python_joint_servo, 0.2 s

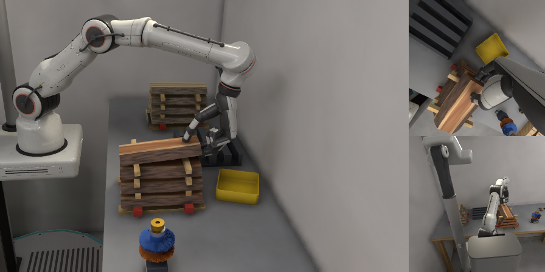R joints 27 40 59 -44 116 -63, 541 -276 185, -77 4 -63, 63 -2 -78, 24, tips 21 48 175, 35 94 179, 9 93 180, -15 61 79, -31 60 72. Torso joints 478. Base. Camera 315 -1337 741, 22 87 -44, 98 -21 8
arm.servo_j([0.476, 0.690, 1.025, -0.764, 2.027, -1.105])
arm.gripper.move(0.024)
arm.move_thumb(0.021, 0.048, 0.175)
arm.move_index(0.035, 0.094, 0.179)
arm.move_middle(0.009, 0.093, 0.180)
arm.move_ring(-0.015, 0.061, 0.079)
arm.move_little(-0.031, 0.060, 0.072)
torso.move(0.478)
base.move(0.000, 0.000, 0.000)

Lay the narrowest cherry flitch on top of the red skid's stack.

arm.servo_j([0.478, 0.687, 1.047, -0.738, 1.985, -1.082])
arm.gripper.move(0.040)
arm.move_thumb(0.021, 0.035, 0.176)
arm.move_index(0.034, 0.100, 0.178)
arm.move_middle(0.009, 0.101, 0.178)
arm.move_ring(-0.015, 0.061, 0.084)
arm.move_little(-0.031, 0.060, 0.076)
